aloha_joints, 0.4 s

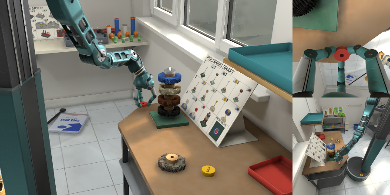R joints -68 24 55 -40 -68 -100, 311 392 41, 0 0 -100, -100 2 0, 33, tips 0 -24 152, 22 13 152, -22 13 152. Torso joints 775. Base. Camera 578 -1120 749, -15 90 -40, 99 16 0
[-1.183, 0.428, 0.960, -0.699, -1.195, -1.737, 0.22, 0.000, -0.024, 0.152, 0.022, 0.013, 0.152, -0.022, 0.013, 0.152, 0.775, 0.000, 0.000, 0.000]

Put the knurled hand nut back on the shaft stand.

[-1.208, 0.424, 1.300, -0.635, -1.429, -1.987, 0.12, 0.000, -0.012, 0.147, 0.007, 0.004, 0.145, -0.006, 0.004, 0.145, 0.775, 0.000, 0.000, 0.000]
